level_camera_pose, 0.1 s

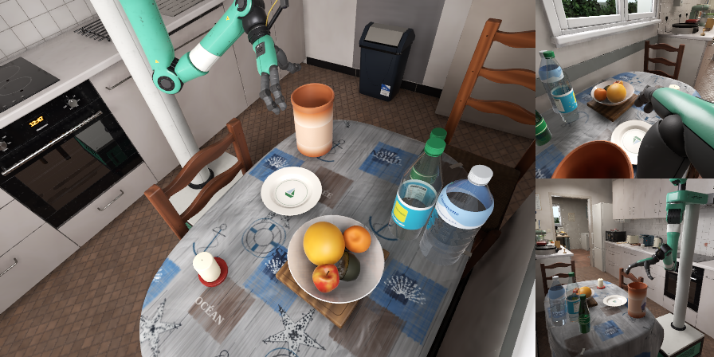R -1 500 761, 52 84 -16, -29 -1 -96, 119, tips 21 -44 130, 30 160 131, 5 160 132. Camera 748, -12 75 65, 99 15 0
R500625440552584484471499404119t500500500i500500500m500500500

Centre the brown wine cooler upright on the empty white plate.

R506624446555582487477500403119t500499499i500501500
